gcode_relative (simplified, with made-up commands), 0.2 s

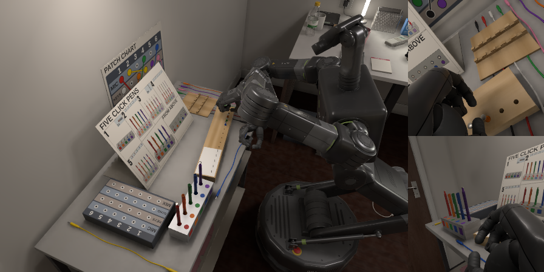R 375 110 855, 3 89 -45, 86 20 47, 4, tips 17 33 106, 18 61 108, 6 43 74, -10 40 66, -21 39 60. L 477 -115 839, 0 1 -100, -99 10 1, 8, tips 17 -30 106, 18 -63 108, 6 -43 74, -10 -40 66, -21 -40 59. Base. Camera 442 915 1695, 10 -71 -70, -99 -14 0

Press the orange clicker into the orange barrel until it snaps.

T2 G91 G1 X0.5 Y0.9 Z-0.2 A0.0 B0.0 C0.0 S8.6
